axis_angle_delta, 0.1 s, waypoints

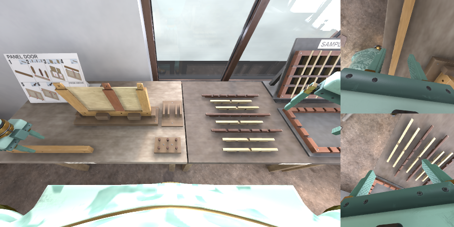R 307 -420 328, 1 0 -100, 71 71 0, 110. L 303 602 115, 0 -1 -100, 100 -1 0, 52. Base. Head 0 55. Camera 122 0 612, 57 0 -82, 0 -100 0

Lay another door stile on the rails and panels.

right position: 0.0 0.0 0.0
left position: 0.2 1.6 -2.6; rotation: 0.31 -0.93 0.20 0.7
base: 0.0 0.0 0.0
head: 0.2 -0.1
